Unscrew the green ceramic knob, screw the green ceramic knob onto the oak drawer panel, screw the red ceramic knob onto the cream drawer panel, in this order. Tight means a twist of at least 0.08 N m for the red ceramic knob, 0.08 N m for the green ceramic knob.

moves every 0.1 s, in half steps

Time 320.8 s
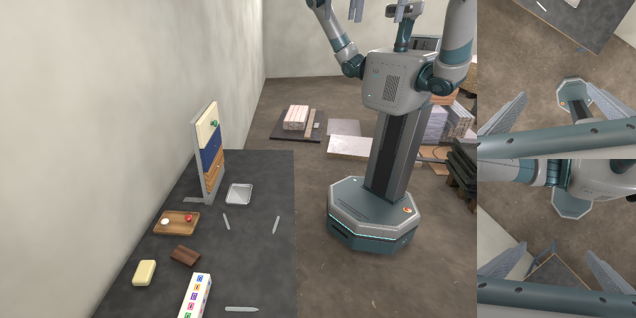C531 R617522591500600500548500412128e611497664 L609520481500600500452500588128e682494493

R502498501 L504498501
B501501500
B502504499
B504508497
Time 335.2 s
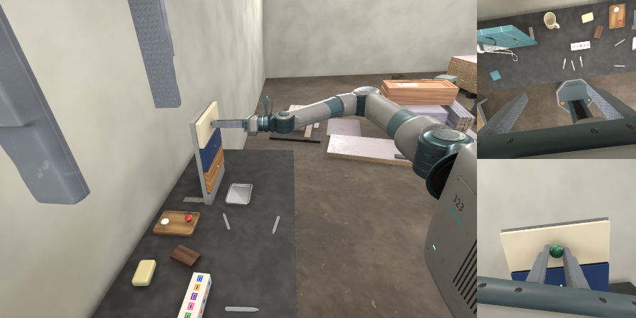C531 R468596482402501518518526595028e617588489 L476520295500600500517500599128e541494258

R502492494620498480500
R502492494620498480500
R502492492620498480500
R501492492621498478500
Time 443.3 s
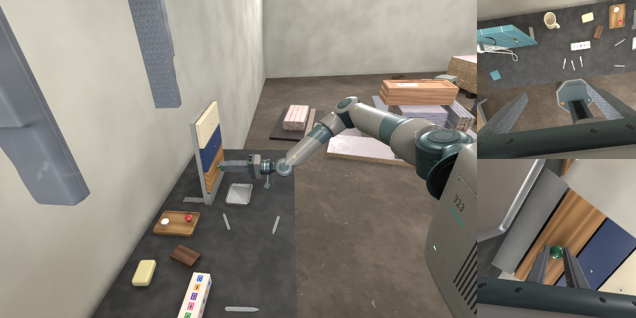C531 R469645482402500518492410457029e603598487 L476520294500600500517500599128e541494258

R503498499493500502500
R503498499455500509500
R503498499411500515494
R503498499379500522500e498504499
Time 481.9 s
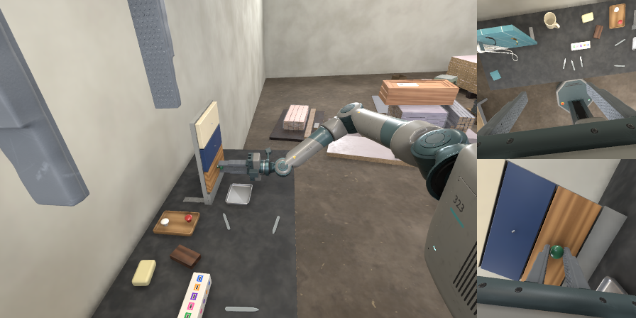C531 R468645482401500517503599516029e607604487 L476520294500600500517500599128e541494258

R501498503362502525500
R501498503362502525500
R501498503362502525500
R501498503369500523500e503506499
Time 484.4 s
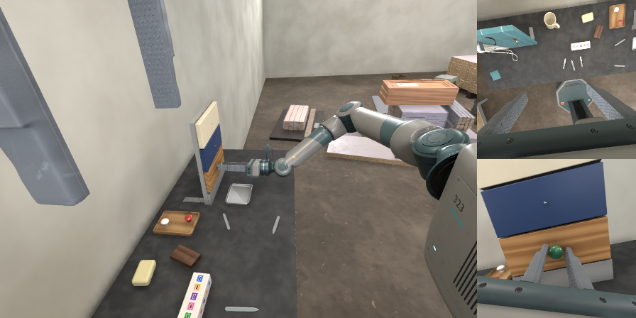C531 R468645482402500518517525595037e606602487 L476520294500600500517500599128e541494258

R503496499638500475500
R501496498638500475500
R501498498639500473500
R501496498638500475500
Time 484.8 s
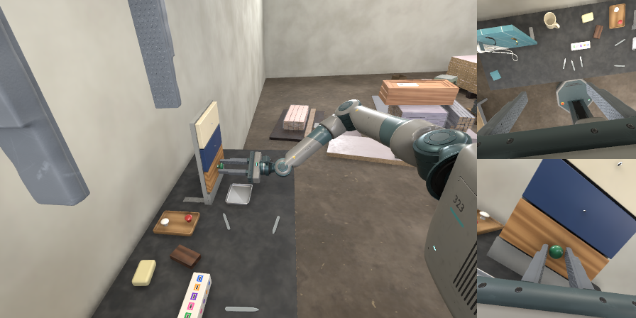C531 R468645483402500518515446583037e604600487 L476520294500600500517500599128e541494258

R501496498636500475500
R501496498636500475500e487488500
R501496496638500475500
R503496497639500473500
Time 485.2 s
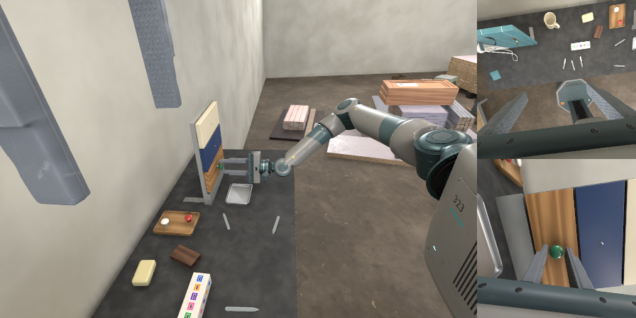C531 R468645483402500518504402517037e603599487 L476520294500600500517500599128e541495258

R503498497632500475500
R503498499592500481500
R501496498549500491500
hold
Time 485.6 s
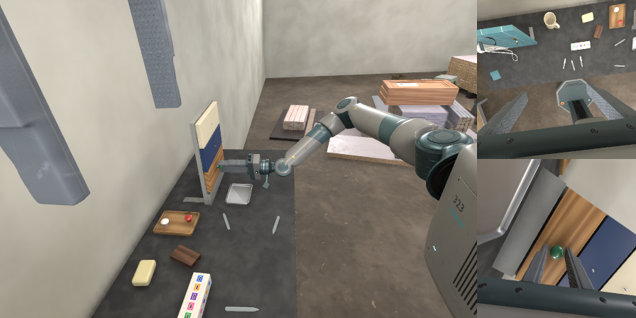C531 R468645483402500518492409459037e603598487 L476520294500600500517500599128e541495258

R501498498504500499494
hold
R503498499500500500494
hold
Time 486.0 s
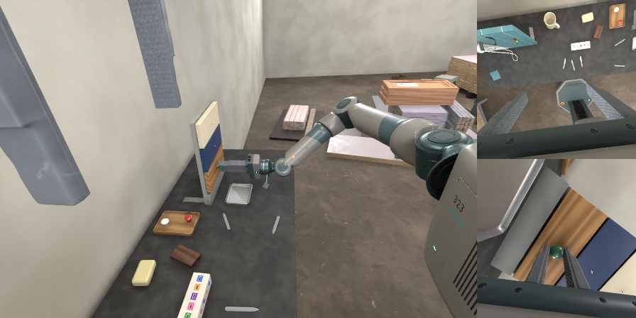C531 R468645482402500518492410457029e603598487 L476520294500600500517500599128e541495258

R503498499493500502494
R503498499455500509500
R503498499411500515500e498502499
R503498499379500522500
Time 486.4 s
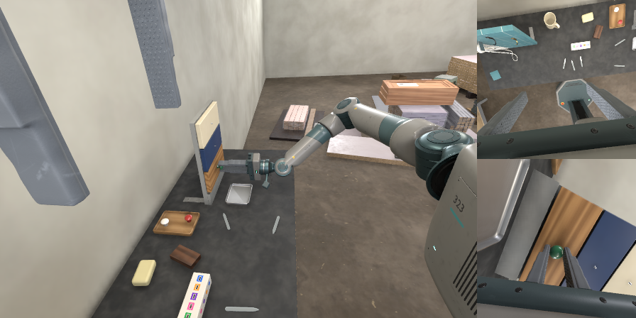C531 R468645482402500518496403478029e603598487 L476520294500600500517500599128e541495258

R503498499366500524500
R503498499362500525500
R503498499362500525500
R503496499362500525500
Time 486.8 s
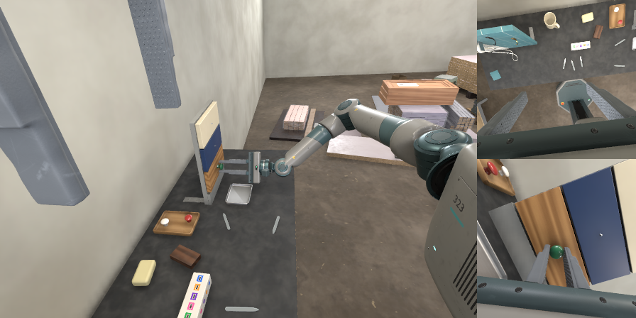C531 R468645482402500518510417554029e604600487 L476520294500600500517500599128e541494258

R503496499362500525500e504508499
R503496499362500525500
R503496499362500525500
R503496499361500527500e498506499
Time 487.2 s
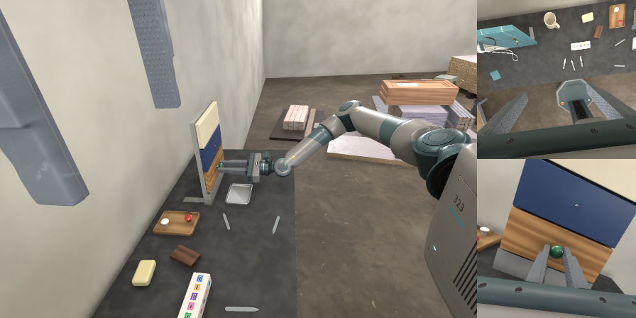C531 R468645482402500518518485597029e605602487 L476520294500600500517500599128e541494258

R503496499361500527500
R502496501361500527500
R502496501362500525500
R502496501362500525500
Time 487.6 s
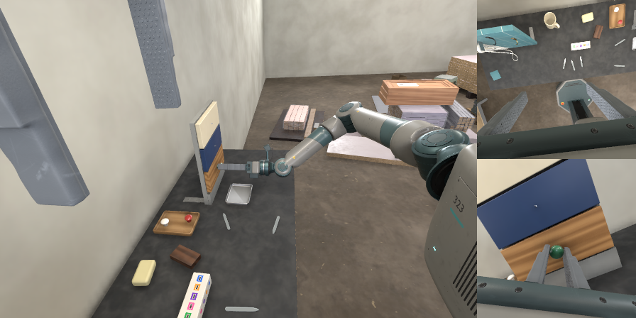C531 R467645482402500518514563577029e606603487 L476520294500600500517500599128e541495258

R502496501361500527500
R504496501361502527500
R504496501362502525500e503506499
R504498501362500525500
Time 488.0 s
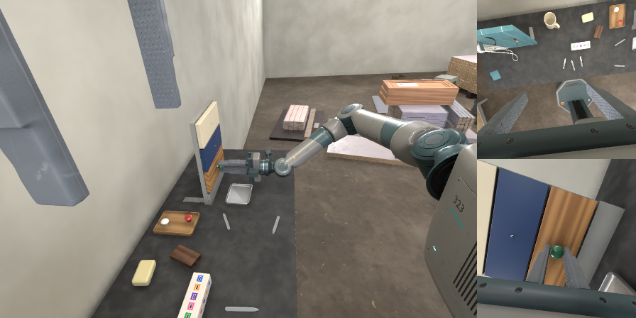C531 R467645482402500517501600506029e607605487 L476520294500600500517500599128e541495258

R504498501362500525500
R504498501360500524500
R503498503369500523500
R504500501407500516500
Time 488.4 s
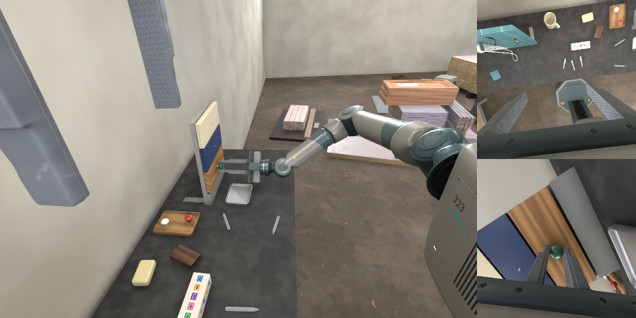C531 R467645482402499517487572432029e608607487 L476520294500600500517500599128e541494258

R504500501449500507500
hold
hold
hold
